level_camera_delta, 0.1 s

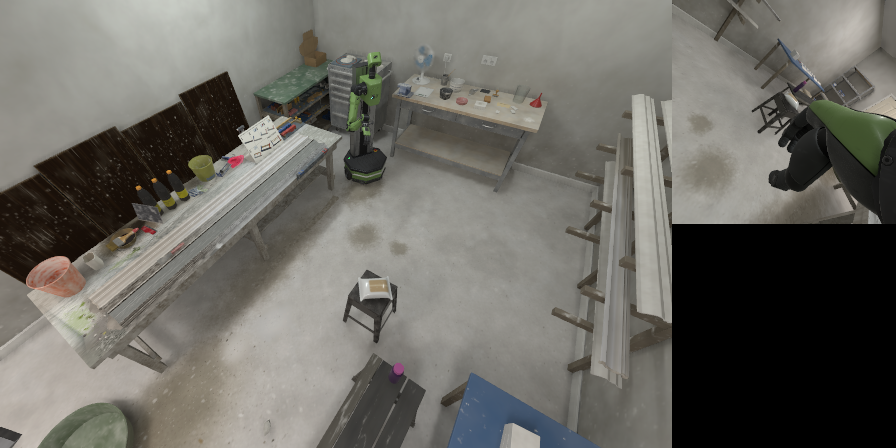R 225 1515 2249, -17 95 -27, 24 -22 -95, 36, tips 15 21 125, 21 72 125, 4 72 125, -12 73 122. Base. Camera 2388, -3 76 64, 100 4 0

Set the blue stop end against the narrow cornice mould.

R499501500500500500501t500499499i500500500m500500500r500500500 B523499463
